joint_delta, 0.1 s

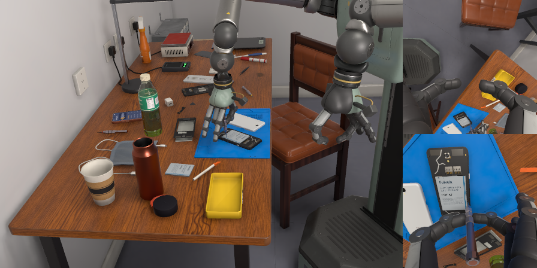R joints 106 30 -116 99 -71 9 129, 541 -174 67, 1 -3 -100, 89 46 0, 5, tips 0 -13 129, 23 81 144, 0 10 131, -23 81 144. L joints 137 55 -123 125 -77 14 -25, 473 287 217, 18 1 -98, 98 -2 18, 26, tips 0 23 129, 23 -102 129, 0 -21 131, -23 -102 129. Torso joints 630. Base. Camera 1066 996 770, -30 -81 -49, -92 39 -8

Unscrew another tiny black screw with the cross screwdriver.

R482505527489473498786495t500521484i500501500m500467468r500501500 L501500500500500501500501t500501500i500500500m500500500 B500500500
